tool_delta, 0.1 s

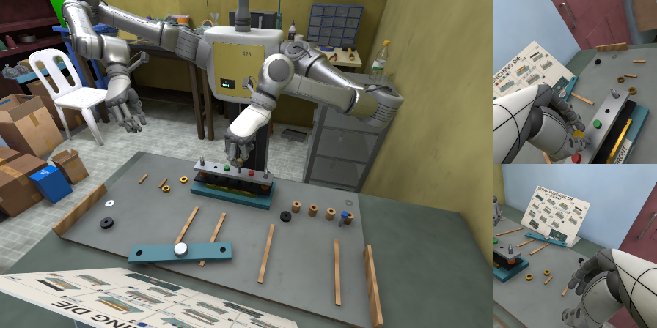R -328 365 644, 33 94 -9, -11 -6 -99, 31, tips 15 27 134, 26 75 135, 7 74 136, -11 43 71. L -11 383 496, -1 100 0, 65 0 76, 7, tips 16 -38 134, 26 -60 136, 7 -61 135, -11 -46 60. Base. Camera 517, 1 63 78, 100 -2 0

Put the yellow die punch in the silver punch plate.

R500500500500500500501t500500500i500500500m500500500r500500500 L500500507500500500493t500488496i498507497m500505498r500501501 B500500500
